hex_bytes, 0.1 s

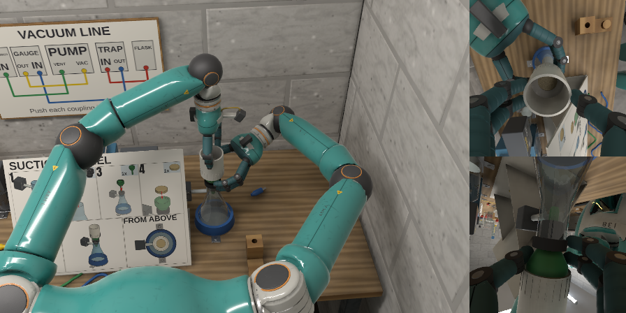R -59 929 913, -76 33 -56, 64 18 -75, 37, tips 0 -26 145, 12 30 146, -12 26 146. L -60 845 911, 2 100 0, -9 0 -100, 51, tips 0 35 145, 12 -33 146, -12 -33 146. Base. Camera 1097, 0 68 73, 100 0 0

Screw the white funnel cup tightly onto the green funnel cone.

7FD80C7F97E77FF7F1AC38007EA80080080D80180080C80180B8078097ED8087D690E80080D8028007DE8038007DD803800800800
